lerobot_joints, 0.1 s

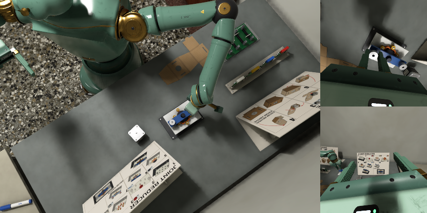R joints 111 44 -48 135 -131 70 20, 439 -32 520, 60 79 -14, 79 -57 22, 110. L joints 66 113 -70 121 -109 81 46, 312 520 115, 1 -1 -100, 86 -50 1, 25. Torso joints 203. Base. Camera 588 420 1241, -22 -4 -98, -18 98 0
{"right_j1.pos": 111.3, "right_j2.pos": 44.2, "right_j3.pos": -48.5, "right_j4.pos": 135.2, "right_j5.pos": -131.3, "right_j6.pos": 70.3, "right_j7.pos": 20.4, "right_grip.pos": 100, "left_j1.pos": 66.1, "left_j2.pos": 113.1, "left_j3.pos": -70.4, "left_j4.pos": 121.3, "left_j5.pos": -108.6, "left_j6.pos": 80.6, "left_j7.pos": 46.5, "left_grip.pos": 22, "t1.pos": 202.8, "forward.pos": 0.0, "left.pos": 0.0, "turn_left.pos": 0.0}

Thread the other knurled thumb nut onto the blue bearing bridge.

{"right_j1.pos": 111.4, "right_j2.pos": 44.2, "right_j3.pos": -48.4, "right_j4.pos": 135.2, "right_j5.pos": -131.3, "right_j6.pos": 70.3, "right_j7.pos": 20.3, "right_grip.pos": 100, "left_j1.pos": 65.9, "left_j2.pos": 112.7, "left_j3.pos": -71.6, "left_j4.pos": 121.1, "left_j5.pos": -108.8, "left_j6.pos": 79.2, "left_j7.pos": 47.2, "left_grip.pos": 11, "t1.pos": 202.6, "forward.pos": 0.2, "left.pos": 0.0, "turn_left.pos": 0.0}
